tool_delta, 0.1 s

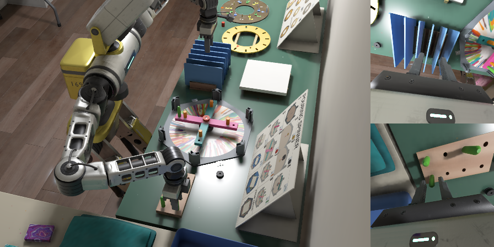R -84 1171 826, -1 100 0, 28 1 96, 31. L 48 1044 1506, 0 100 0, -28 0 -96, 41. Base. Camera 1227, -3 70 71, 100 5 0

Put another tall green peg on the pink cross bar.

R500500508500500500501 L500500500 B500500500
